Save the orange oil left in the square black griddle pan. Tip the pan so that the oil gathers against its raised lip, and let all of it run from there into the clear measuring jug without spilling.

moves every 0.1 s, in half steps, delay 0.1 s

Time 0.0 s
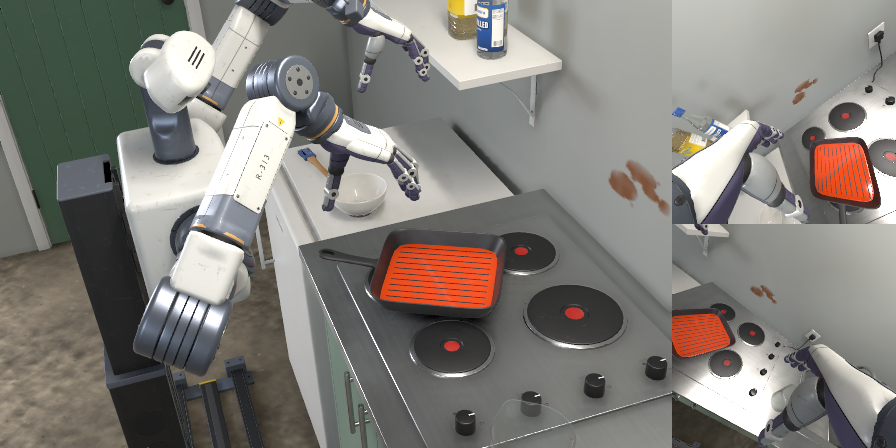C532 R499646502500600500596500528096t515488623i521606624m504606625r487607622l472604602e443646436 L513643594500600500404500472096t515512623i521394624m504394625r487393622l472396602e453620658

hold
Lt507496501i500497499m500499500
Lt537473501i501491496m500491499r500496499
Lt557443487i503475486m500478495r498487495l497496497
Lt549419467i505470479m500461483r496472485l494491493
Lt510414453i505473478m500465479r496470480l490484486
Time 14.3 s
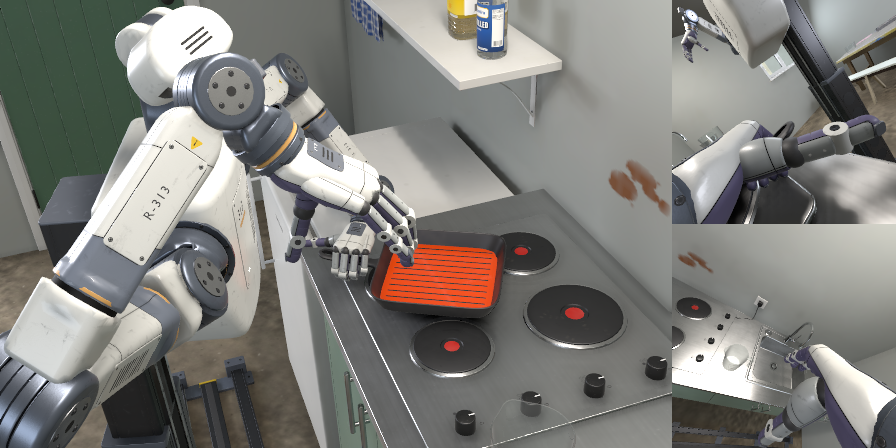C532 R493618431500600500600500502096t515488623i521606624m504606625r487607622l472604602e422619382 L480759598480586454527550582013t620495551i520469596m505466594r491469590l477468583e455665653

hold
Ll502504492
hold
Ll502504492
Ll501502493
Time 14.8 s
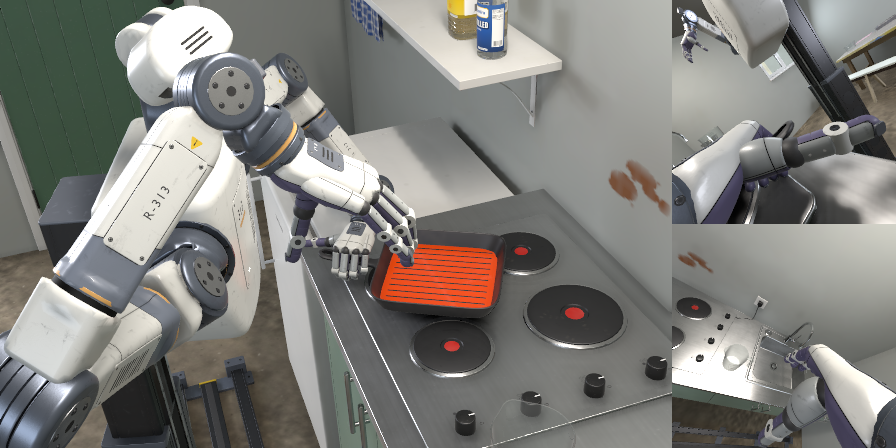C532 R493618431500600500600500502096t515488623i521606624m504606625r487607622l472604602e422619382 L480759598480586454527550582013t620495551i520469596m505466594r491469590l478471577e454665653

hold
Ll500500496
Ll499500496
Ll499500495
L500500500l499500495
Ll500499496
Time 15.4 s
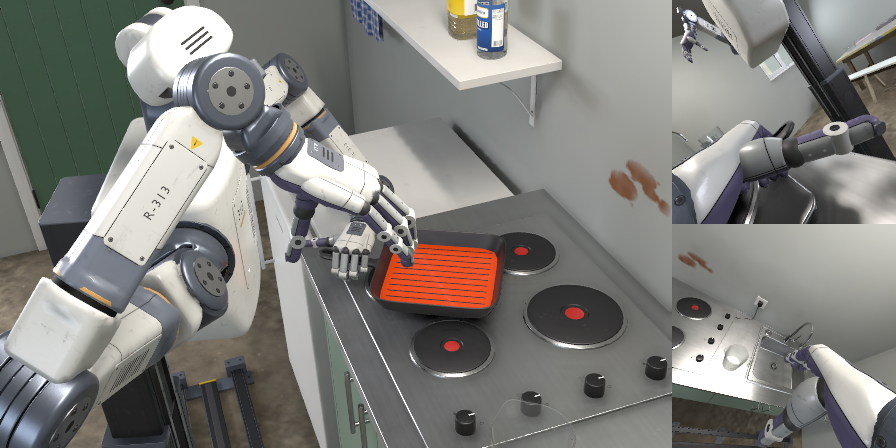C532 R493618431500600500600500502096t515488623i521606624m504606625r487607622l472604602e422619382 L480759598480586454527550582013t620495551i520469596m505466594r491469590l478472566e455665653

Ll500499497
hold
hold
Li499501495m500505491r500505491
Li499502494m500505490
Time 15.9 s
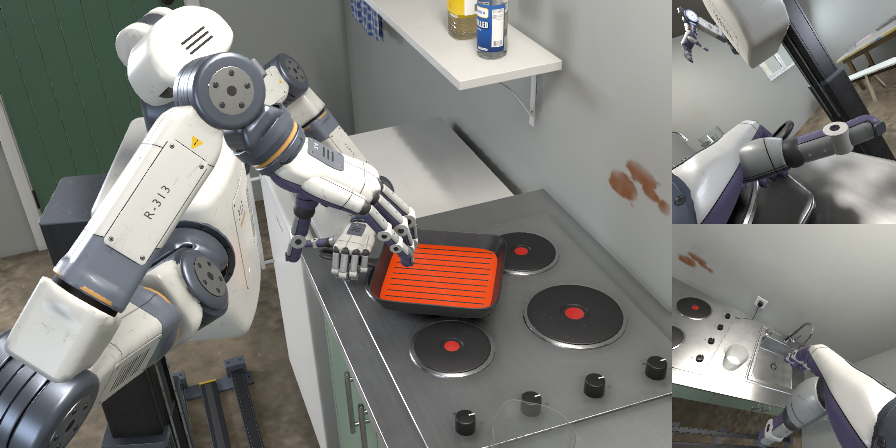C532 R494618431500600500600500502096t515488623i521606624m504606625r487607622l472604602e422619382 L480759598480586454527550582013t620495551i520469595m505466594r491469589l478472564e455665653

Li499502495m500504490r501504491
Li500501495m500501493r501502492
Li500500496m500500494r500501493
Li500499496m500499495r500500495
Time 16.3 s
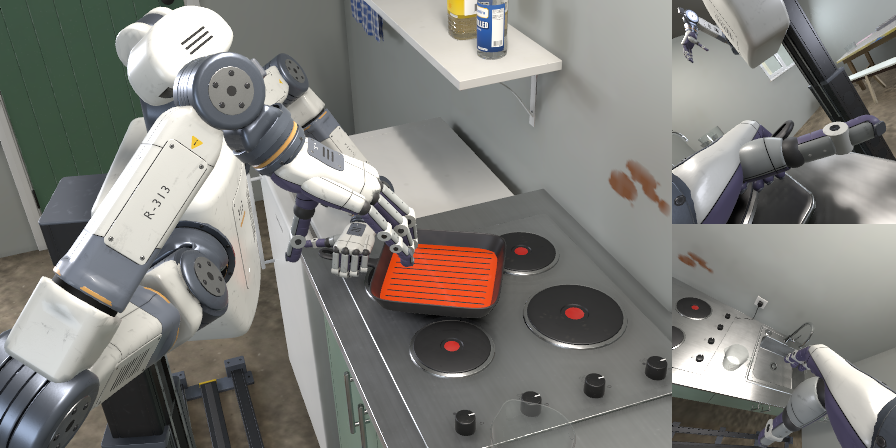C532 R494618431500600500600500502096t515488623i521606624m504606625r487607622l472604602e422619382 L480759598480586454527550582009t620495551i519471588m505471581r492474577l478472564e455665653

Li500499496m500499496r500499496
Li500499496m500498496r500498496
Li500499496m500498496
Li500499496m500498497r500498497
Li500499496m500498497r500498497
Li500499496m500498497r499498497
Li500499497m500498497r499498497
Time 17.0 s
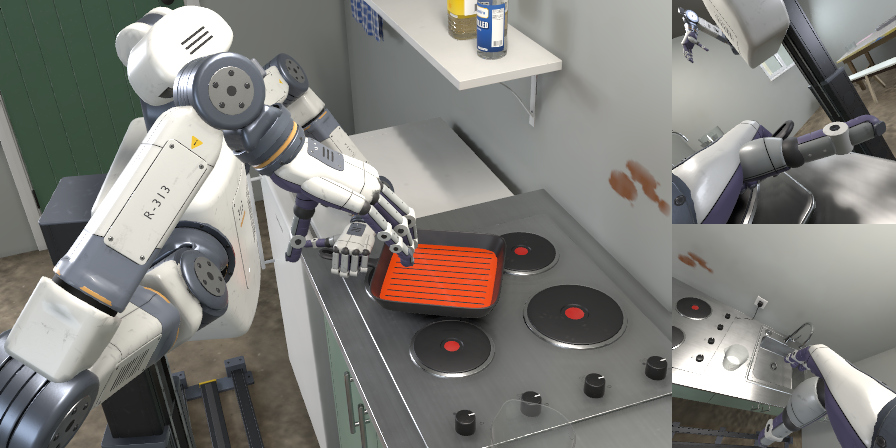C532 R493618431500600500600500502096t515488623i521606624m504606625r487607622l472604602e422619382 L480759598480586454527550582013t620495551i519468578m505467571r491471567l478472564e455665653

L502498498497500493500i500499497m500498497r499498497
L503498497496500483500i500498497m500498497r500498497
L505498495494498474500i501498497m500497497r500498497
L506498493494496472500i501498497r501498497
L506496493492496473500i501498497m500497498r501497497
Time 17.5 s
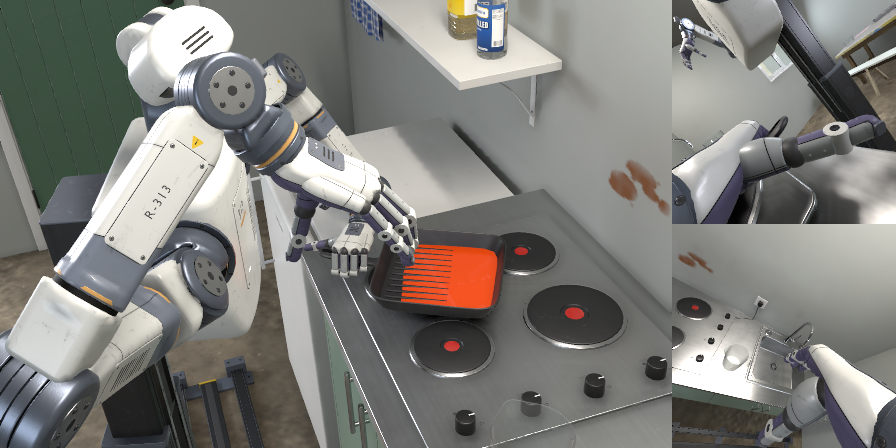C532 R494618431500600500600500502096t515488623i521606624m504606625r487607622l472604602e422619382 L481759597488586451531550581015t620495551i519466574m505464567r491468564l478472564e453665653

L506490493492498472500i500498497m500497498
L506486493494498472500i500498496m500498498r499497498
L506482493494498470500i499498496r498498498
L506474493491498467500i499498496r497498497
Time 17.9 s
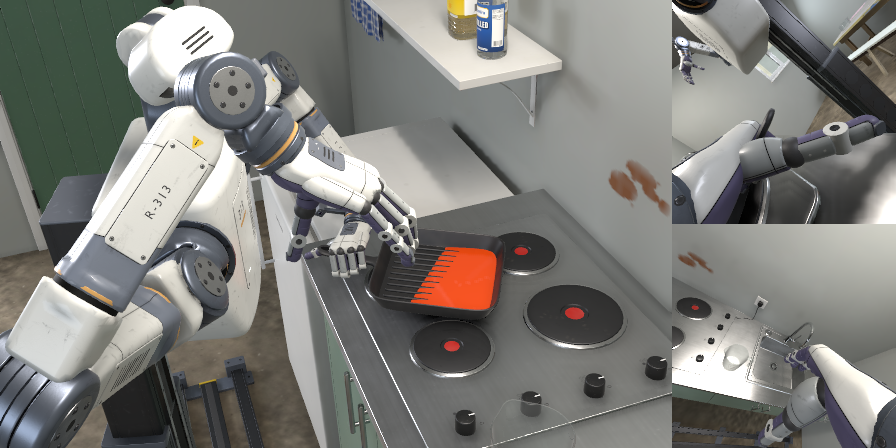C532 R494618431500600500600500502096t515488623i521606624m504606625r487607622l472604602e422619382 L483759596504584446537549579018t620495551i520463570m505460565r492467563l480472566e449664654

L508462494490498463500i500498496r497498496
L508452494492498461500i501498497m500499499r497499496
L505442495493496459500i502498498m500498498r497499495
L505436497495498460500i502497499
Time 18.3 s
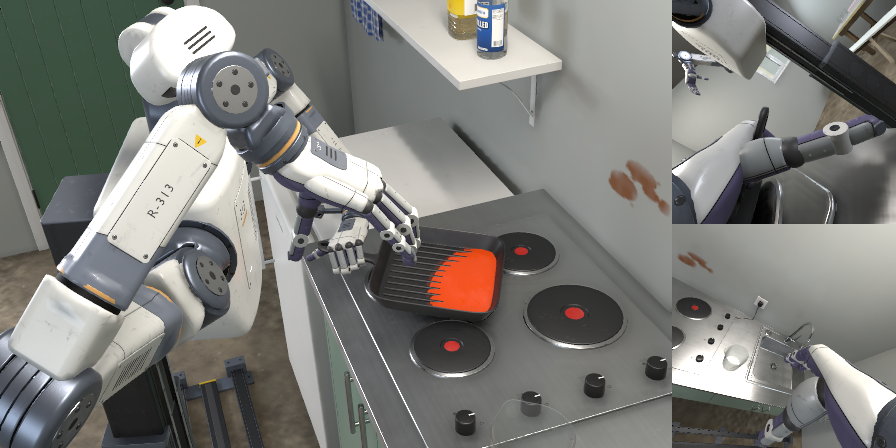C532 R494618431500600500600500502096t515488623i521606624m504606625r487607622l472604602e422619382 L484755594512581442540549577019t620495551i520461565m506461565r492470567l483470573e446662655

L500418502
L497424503
L496440501
L498462500
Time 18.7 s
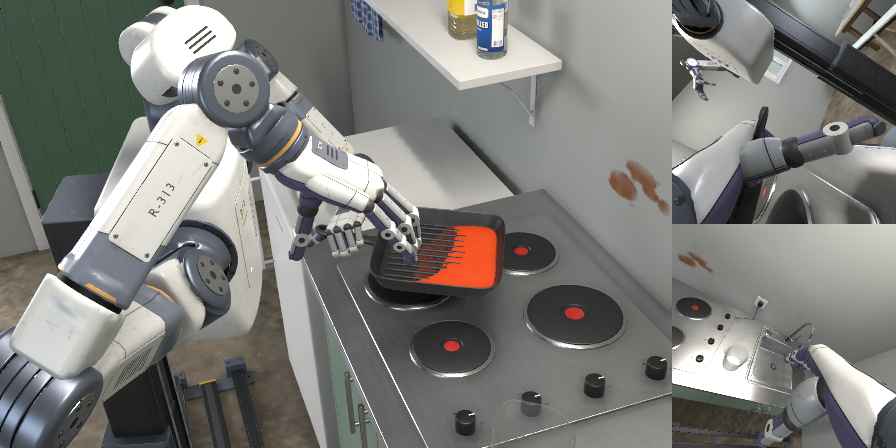C532 R494618431500600500600500502096t515488623i521606624m504606625r487607622l472604602e422619382 L485743594516579441541549577021t620495551i522458564m506461565r493470567l483471573e438657656

hold
hold
hold
hold
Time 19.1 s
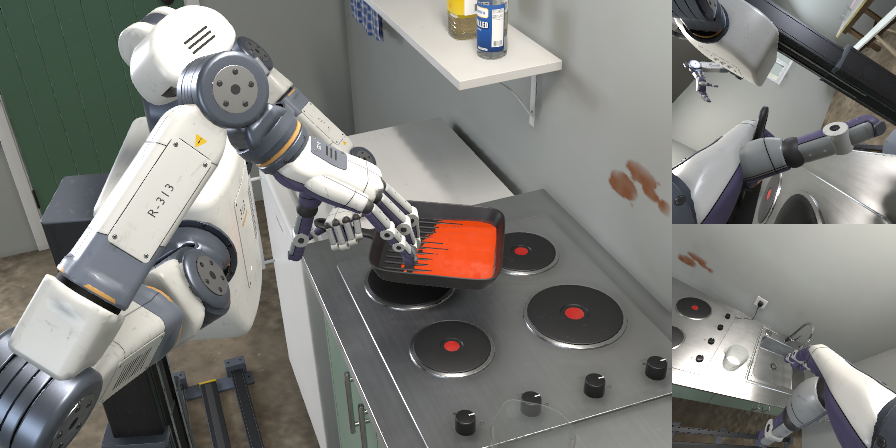C532 R494618431500600500600500502096t515488623i521606624m504606625r487607622l472604602e422619382 L485740594515579441541549577021t620495551i522458564m506461565r493470567l484471573e436656656

hold
hold
hold
hold
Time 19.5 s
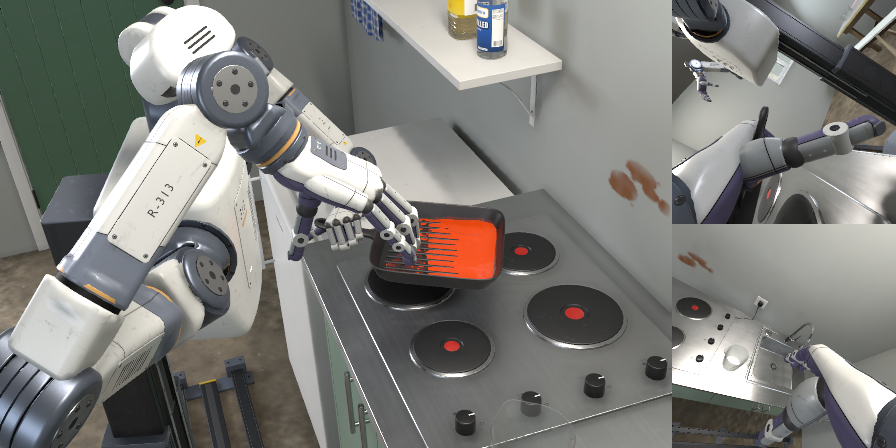C532 R494618431500600500600500502096t515488623i521606624m504606625r487607622l472604602e422619382 L485740594515579441541549577021t620495551i522458564m506461565r493470567l484471573e436656656

hold
hold
hold
hold
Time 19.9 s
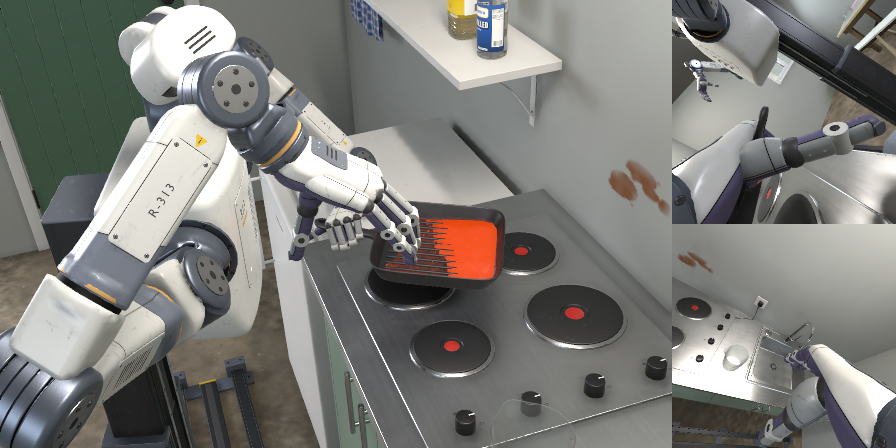C532 R494618431500600500600500502096t515488623i521606624m504606625r487607622l472604602e422619382 L485740594515579441541550577021t620495551i522458564m506461565r493471567l484471573e436656656

hold
hold
hold
hold
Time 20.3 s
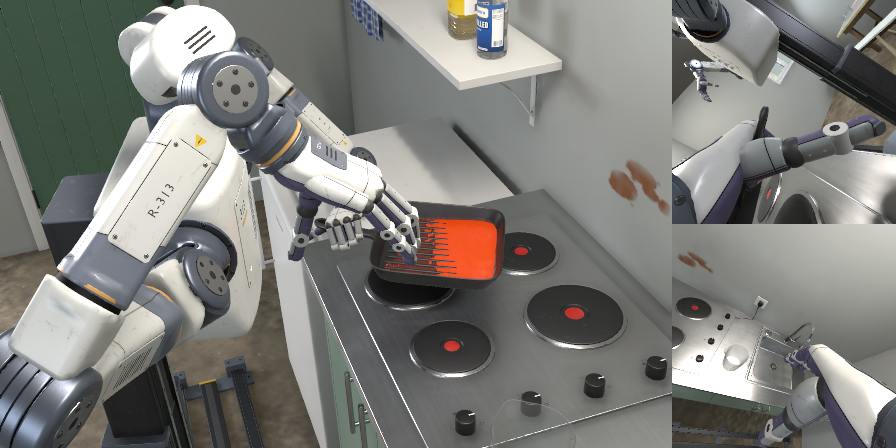C532 R494618431500600500600500502096t515488623i521606624m504606625r487607622l472604602e422619382 L485740594515579441541550577021t620495551i522458564m506461565r493471567l484471573e436656656

hold
hold
hold
hold
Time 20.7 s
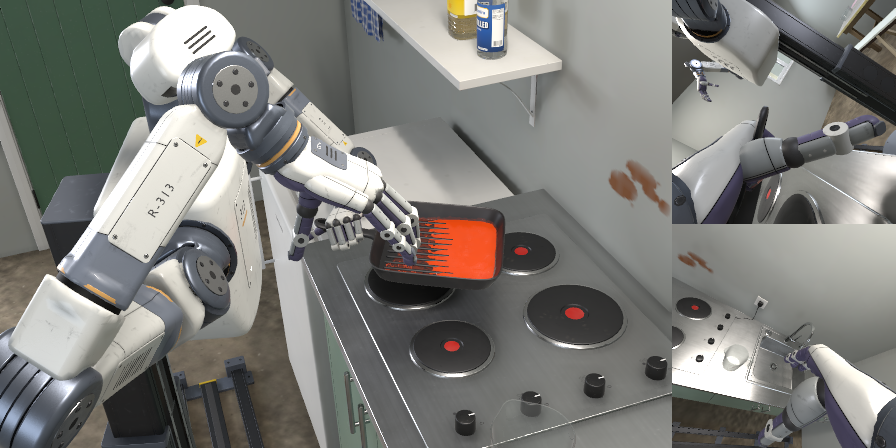C532 R494618431500600500600500502096t515488623i521606624m504606625r487607622l472604602e422619382 L485740594515579441541549577021t620495551i522458564m506461565r493471567l484471573e436656656

L501480496
L503476488500502465500
L505470477500506463500
L510462465500510463500
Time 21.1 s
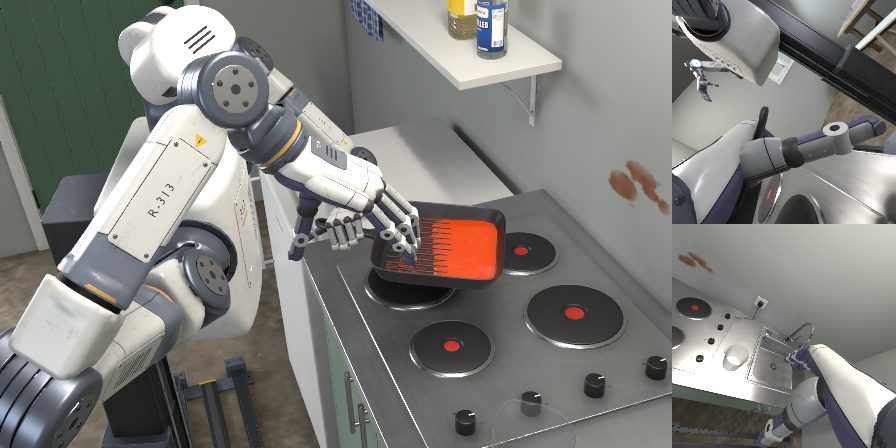C532 R494618431500600500600500502096t515488623i521606624m504606625r487607622l472604602e422619382 L485740593515579441541550577021t620495551i522458564m506461565r493471567l484471573e437656656

L515454450500512463500
L518448438501514451500
L522442429501518443500
L524434423500520447500
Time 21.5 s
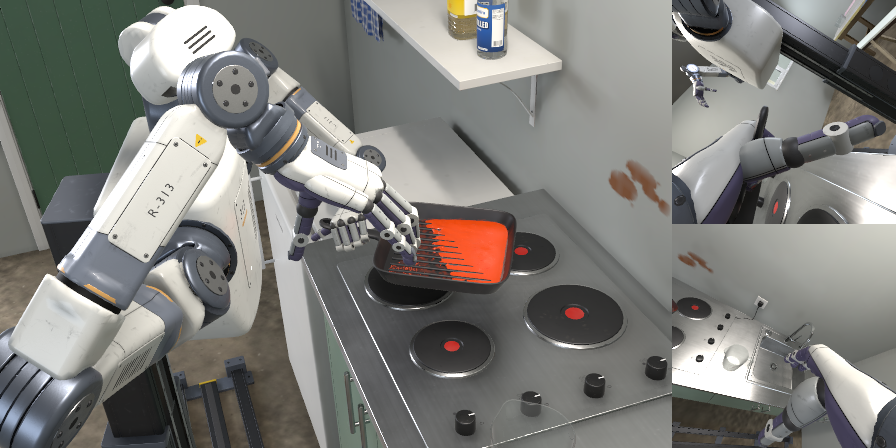C532 R494618431500600500600500502096t515488623i521606624m504606625r487607622l472604602e422619382 L488734584514579440548547574021t620495551i522458564m506461565r493471568l484471573e439657656

L526434422499520451500
L526440420500518457500e553504492
L529446416499518461500
Re500500500 L532450411498518465500e584512480
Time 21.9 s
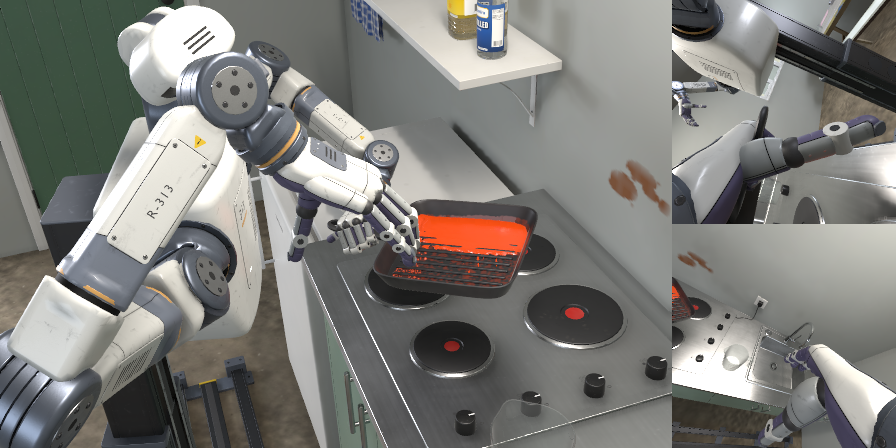C532 R494619431500600500600500502096t515488623i521606624m504606625r487607622l472604602e422619382 L494725566515578439564539566021t620495551i522458564m506460566r492470568l483471574e452658654

L536460406494520464500
L532476411492518463500
L536478414493518468500
L538476414494518470500i498501500
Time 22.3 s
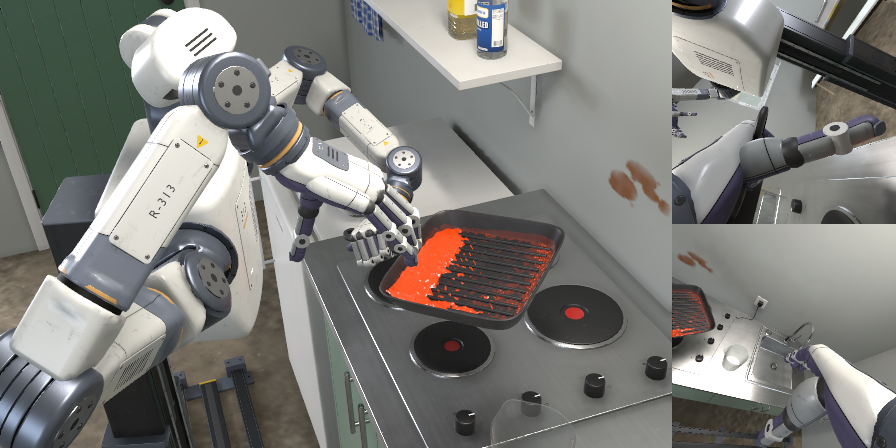C532 R495619431500600500600500502096t515488623i521606624m504606625r487607622l472604602e422619382 L500721549510578439573536558021t620495551i522458564m506460565r492470568l484470574e468661649

L537474418494516472500i497501499m498498496
L536472424494514472500i497501499
L532468431492512473500m498498495
L525468442490508473500i500501500
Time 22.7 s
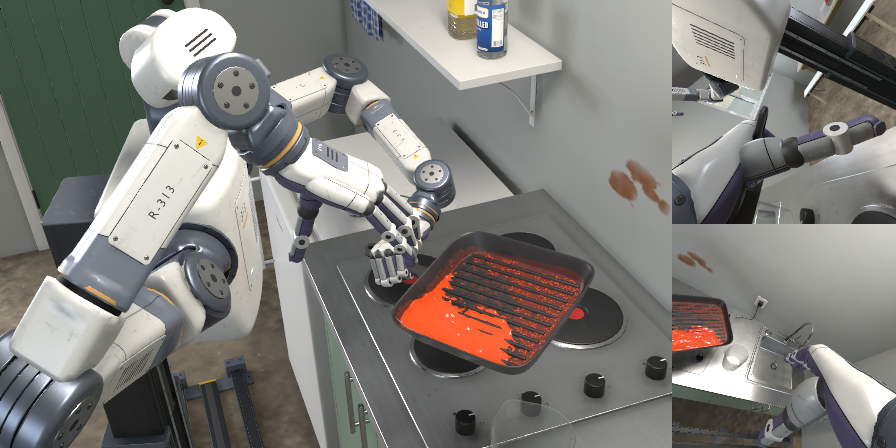C532 R495619431500600500600500502096t515488623i521606624m504606625r487607622l472604602e422619382 L508719532502581442580534550021t620495551i519458563m505461565r492470568l483470574e489662636

L518472457488506473500i503500500
L515474469488506473500
L511476480
L507478489i500499501m501498499
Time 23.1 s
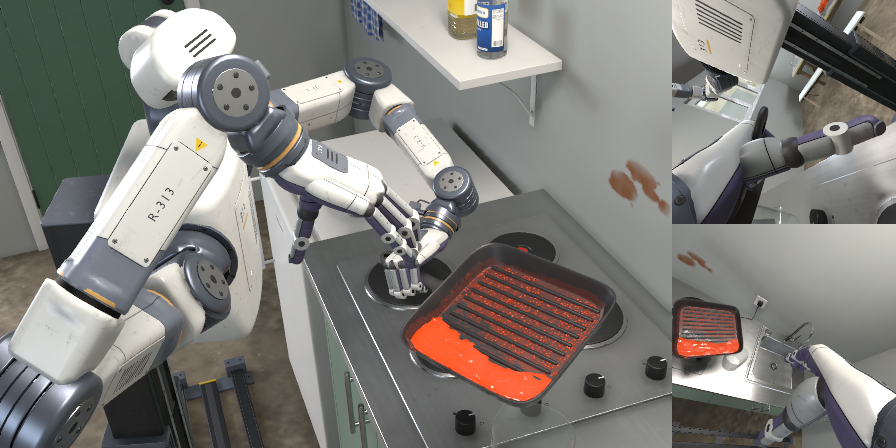C532 R494619430500600500600500502096t515488623i521606624m504606625r487607622l472604602e422619382 L512716522498584446583532546020t620495551i521459563m505461565r492470568l483470574e500660626

L501480496481500475500i499498501m501497498
Li498498502m501497498
L497482503475500474500
L497482503471500473500i499500500m500498497
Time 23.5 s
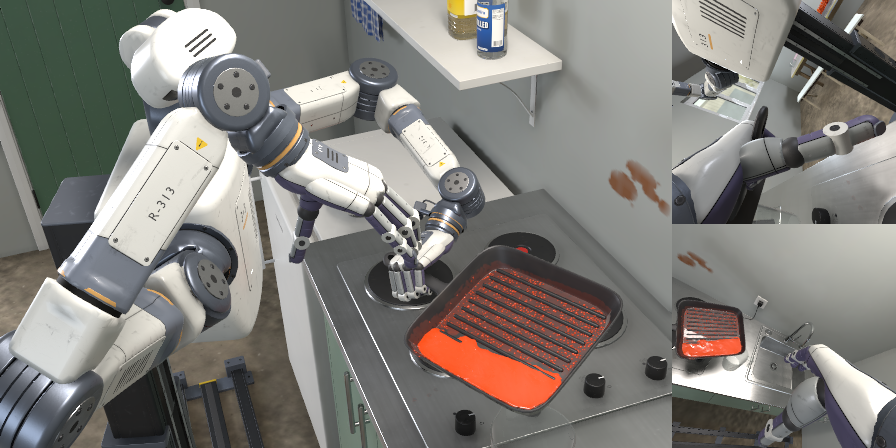C532 R494619430500600500600500502096t515488623i521606624m504606625r487607622l472604602e422619382 L513716520497585447583532546022t620495551i520457564m506460565r492470568l483470574e501660624

L498482502471500473500i500502499m499498496
L498482502473500473500
L498484502
Li501500499m499499499
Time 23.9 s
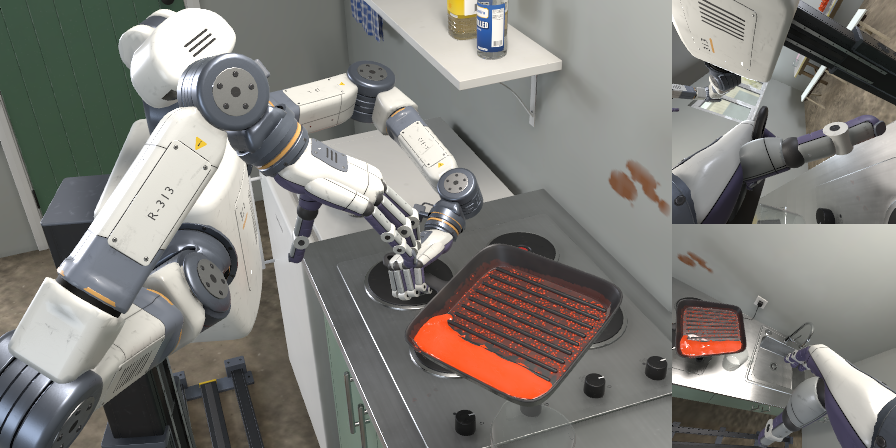C532 R494619431500600500600500502096t515488623i521606624m504606625r487607622l472604602e422619382 L513716520498581442583534545021t620495551i520458564m506460565r492470568l483470574e500662625

L498482502479500475500i502499499m499498498
Li503499499m498497497
Lm498498497
hold
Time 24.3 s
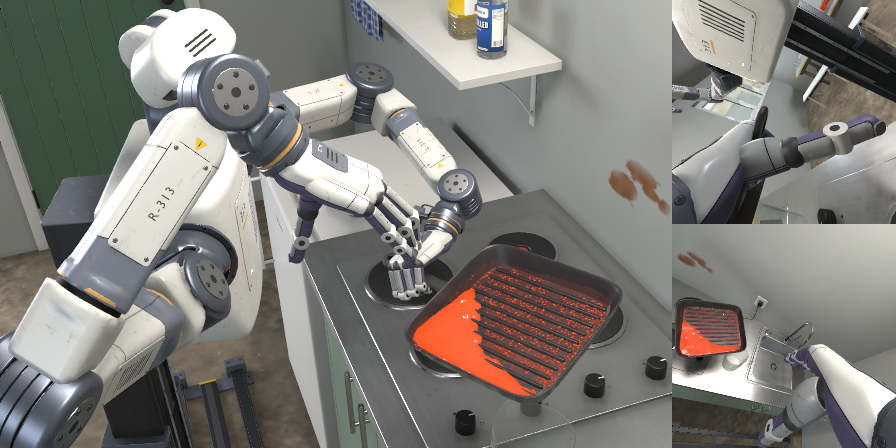C532 R494619430500600500600500502096t515488623i521606624m504606625r487607622l472604602e422619382 L513716520498581441582534545021t620495551i522458563m505461565r492470568l483470574e500662626

Li498501500m499498496
hold
hold
hold
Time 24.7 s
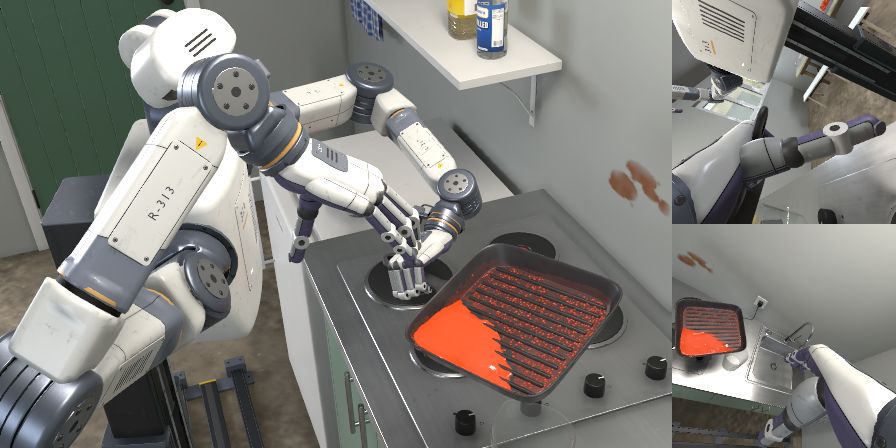C532 R494619431500600500600500502096t515488623i521606624m504606625r487607622l472604602e422619382 L514716520498581441582534545021t620495551i521458563m505461565r492470568l483470574e500663626

hold
hold
hold
hold
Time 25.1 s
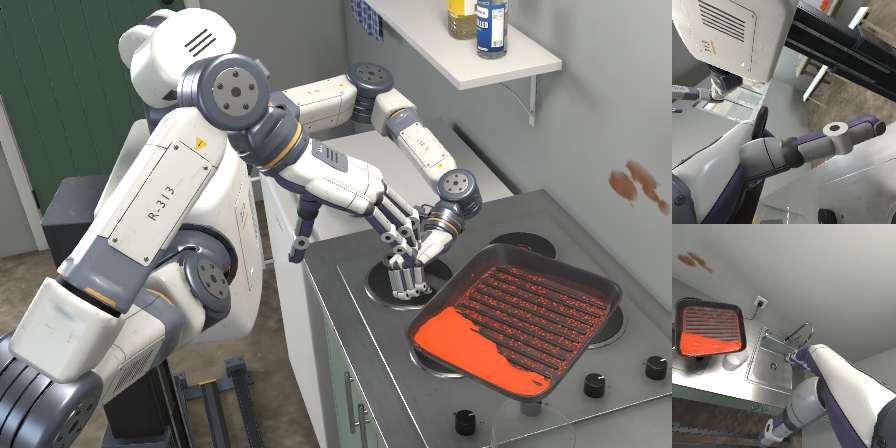C532 R494619430500600500600500502096t515488623i521606624m504606625r487607622l472604602e422619382 L514716520498581441582534545021t620495551i521458563m505461565r492470568l483470574e500662626

hold
hold
hold
hold
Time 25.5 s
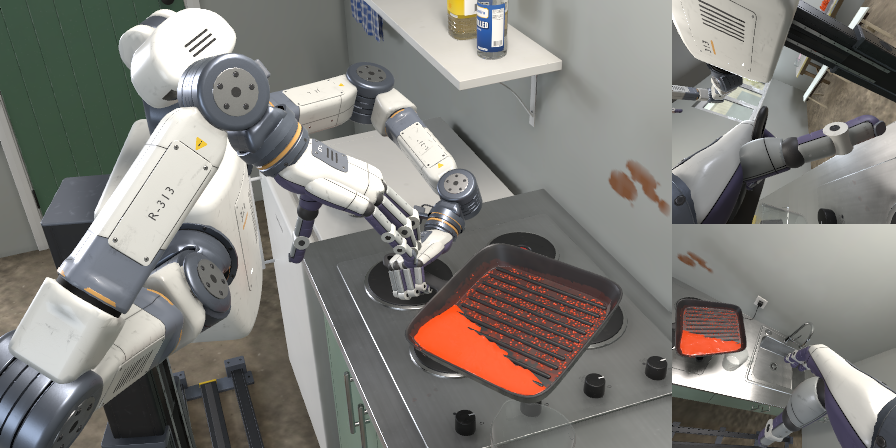C532 R494619430500600500600500502096t515488623i521606624m504606625r487607622l472604602e422619382 L514716520498581441582534545021t620495551i521458563m505461565r492470568l483470574e500662626

hold
hold
hold
hold
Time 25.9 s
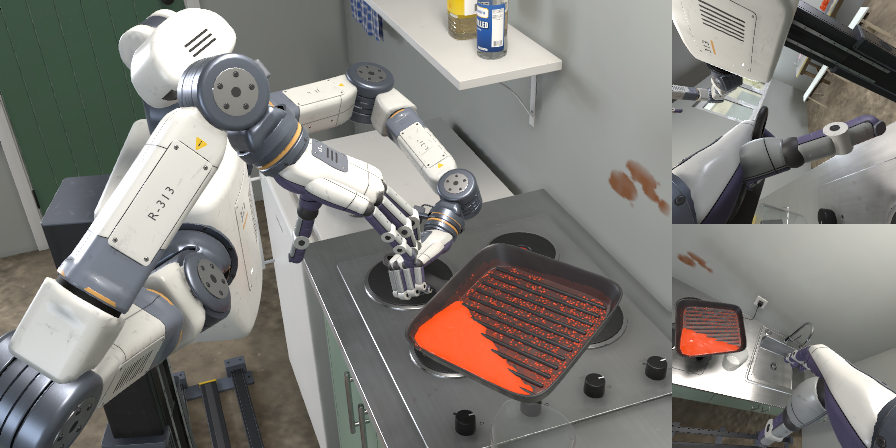C532 R494619430500600500600500502096t515488623i521606624m504606625r487607622l472604602e422619382 L514716520498581441582534545021t620495551i521458563m505461565r492470568l483470574e500662626

hold
hold
hold
L498480502483502476500
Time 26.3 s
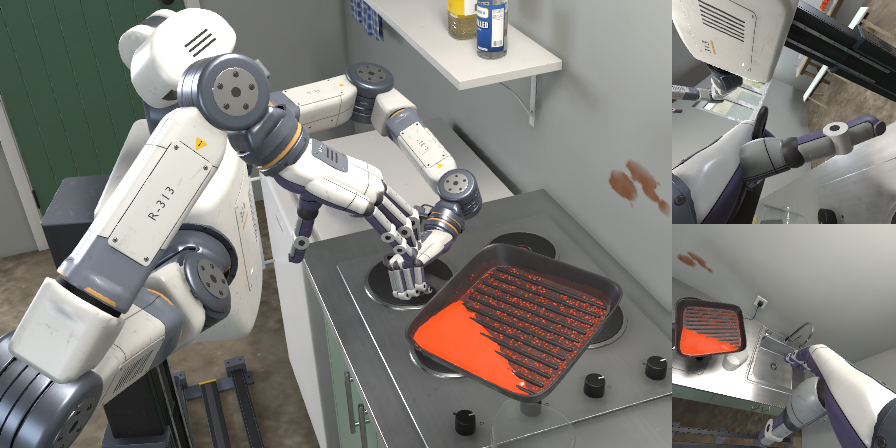C532 R494619430500600500600500502096t515488623i521606624m504606625r487607622l472604602e422619382 L514716520498581441582534545021t620495551i521458563m505461565r492470568l483470574e500663626

L498478502485500476500
L498476502486500478500
L496476501486498478500
L496476499486498480500
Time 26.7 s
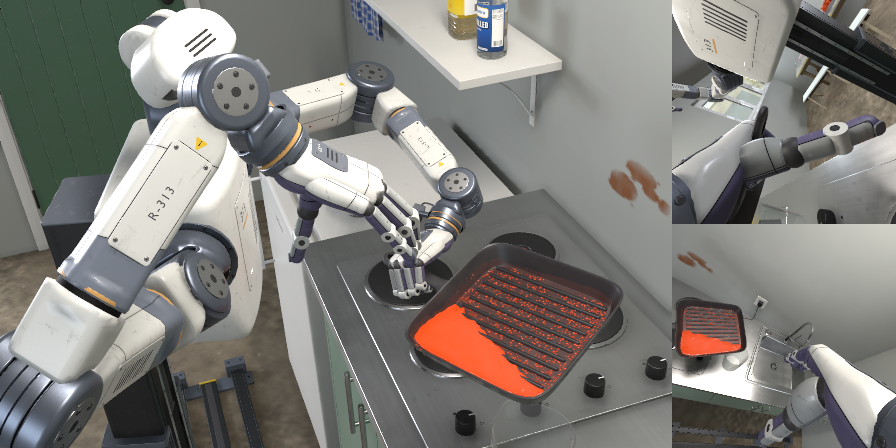C532 R494619430500600500600500502096t515488623i521606624m504606625r487607622l472604602e422619382 L513715520497582442582535546021t620495551i521458563m505461565r492470568l483470574e500662625

L496476499486498480500
L498476500487500483500
L498476502487500483500
L498476502487498483500
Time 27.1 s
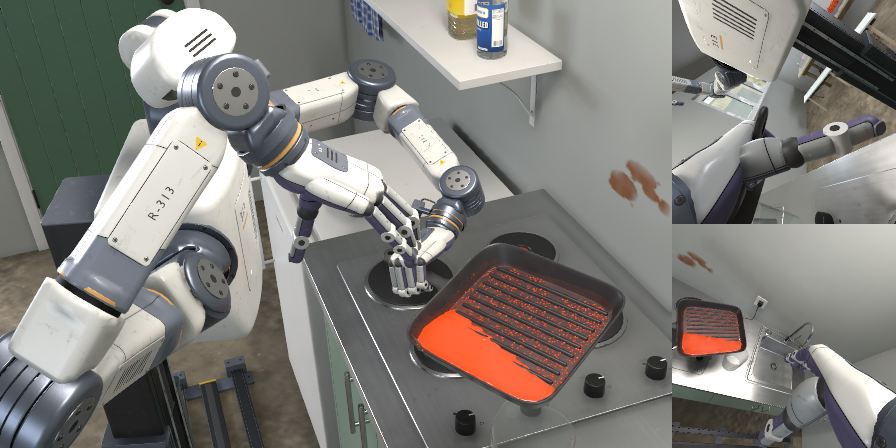C532 R494619431500600500600500502096t515488623i521606624m504606625r487607622l472604602e422619382 L513713520494583445580537548021t620495551i521458563m505461565r492470568l483470574e501660624

L496476499487498483500
L496476499486498480500
L496476501486498478500
L498476502485500476500
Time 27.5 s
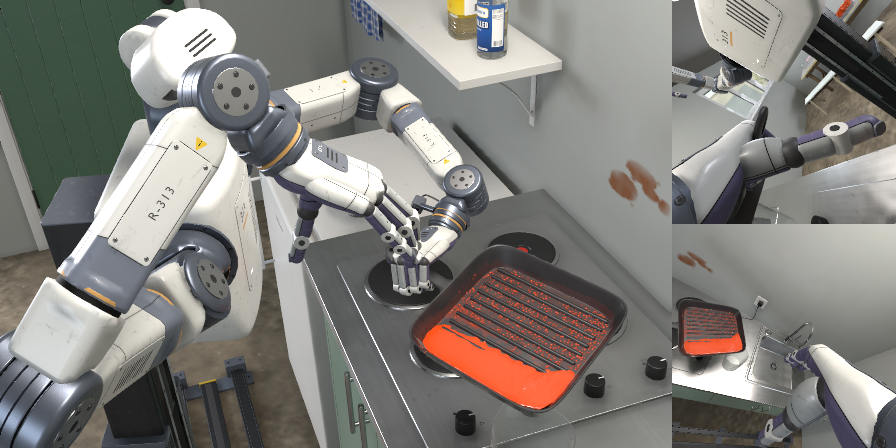C532 R494619430500600500600500502096t515488623i521606624m504606625r487607622l472604602e422619382 L513712519490585449576540551021t620495551i521458563m505461565r492470568l483470574e502659623

L498476502485500474500
L498476502486500472500
L498476502486500472500
L498476502486500472500
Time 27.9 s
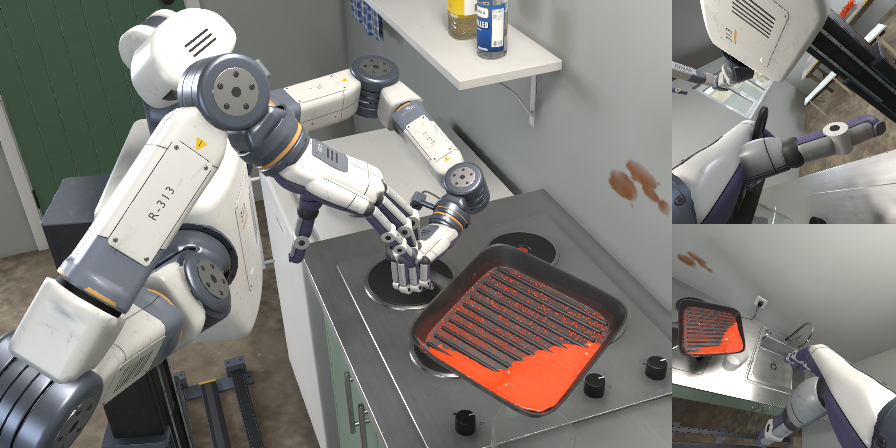C532 R494619430500600500600500502096t515488623i521606624m504606625r487607622l472604602e422619382 L513711519488586451575540553021t620495551i521458563m505461565r492470568l483470574e503658622

L498476502
L498478502484500470500
L498478502484500470500
L498478502
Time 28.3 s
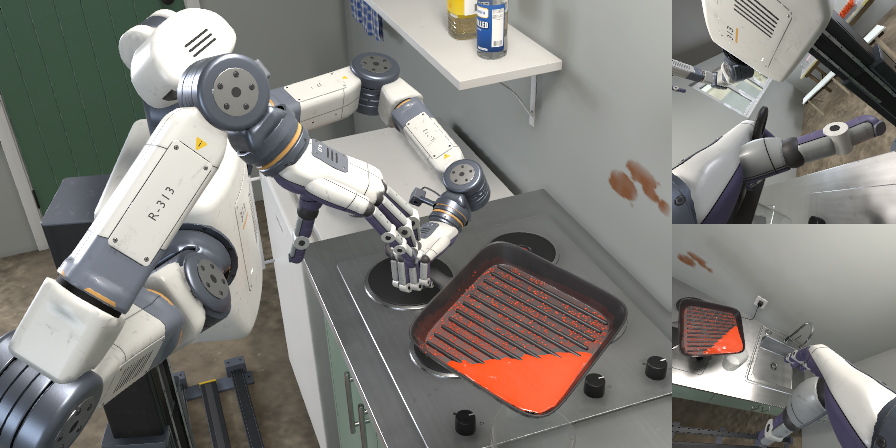C532 R494619430500600500600500502096t515488623i521606624m504606625r487607622l472604602e422619382 L513710519489588453575538554021t620495551i521458563m505461565r492470568l483470574e503656622

L498478502484500472500
L500478502484500472500
L500478502486500472500
L498476502
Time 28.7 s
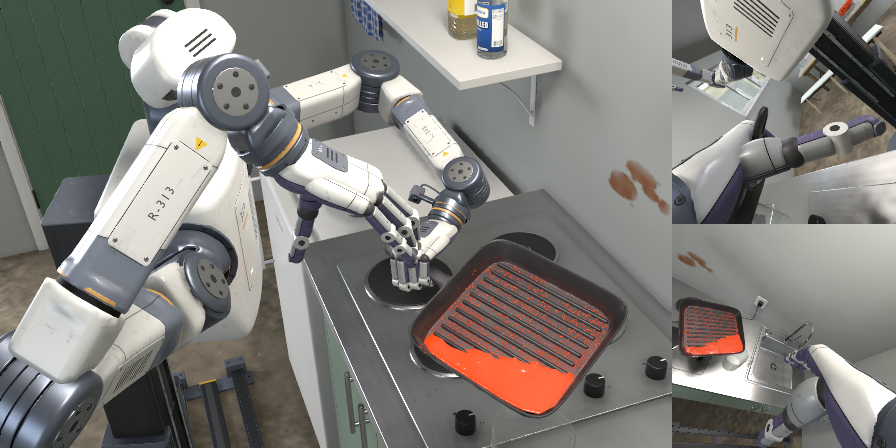C532 R494619430500600500600500502096t515488623i521606624m504606625r487607622l472604602e422619382 L513709519490589455575537554021t620495551i521458563m505461565r492470568l483470574e503655622

L498476502484500472500
L498476502484500472500
L498478502
L498478500484498472500
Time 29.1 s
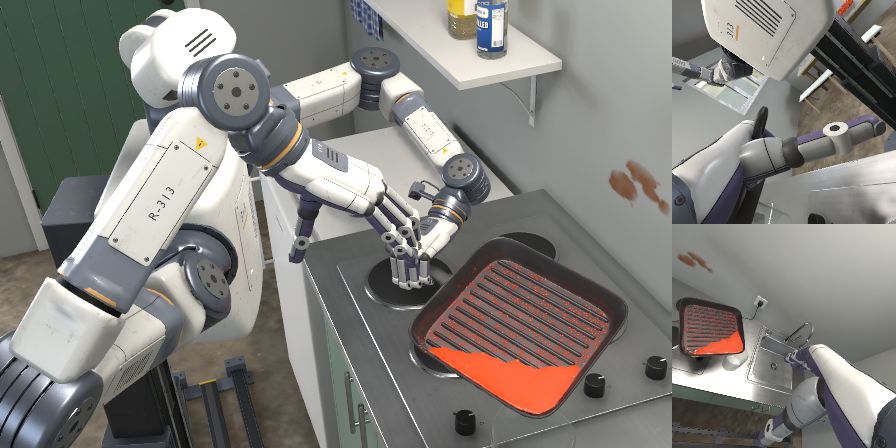C532 R494619430500600500600500502096t515488623i521606624m504606625r487607622l472604602e422619382 L513708519490590457576535555021t620495551i521458563m505461565r492470568l483470574e504653621

L498478500
L500476502484500472500
L498476502
L498476502486500472500
